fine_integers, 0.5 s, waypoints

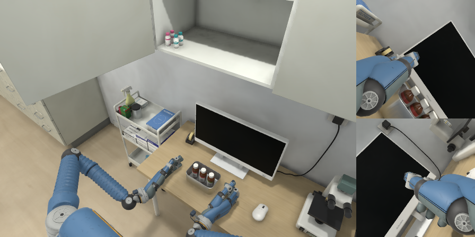R 682 -57 111, 77 63 -10, 63 -77 2, 0, tips 106 152 127, 41 129 167, 9 135 177, -24 126 169. L 583 103 109, 51 -86 -1, -86 -51 -1, 46, tips 92 -165 119, 47 -229 154, 8 -245 162, -31 -231 155. Camera 3 -360 1268, 57 47 -67, 61 -79 -3
68170,-5657,11107,-19252,-7082,-17593,0,10599,15243,12731,4067,12941,16744,863,13546,17740,-2404,12648,16851,58337,10310,10936,16007,-9272,15887,4575,9182,-16508,11878,4705,-22871,15434,788,-24475,16247,-3092,-23085,15536

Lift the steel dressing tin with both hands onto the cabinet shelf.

69679,-368,7966,-19012,-6457,-17635,0,10596,15244,12731,4064,12929,16738,870,13502,17720,-2405,12633,16845,59244,5021,8157,15952,-9334,15803,4594,9156,-16517,11879,4698,-22855,15373,824,-24549,16185,-3094,-23092,15529
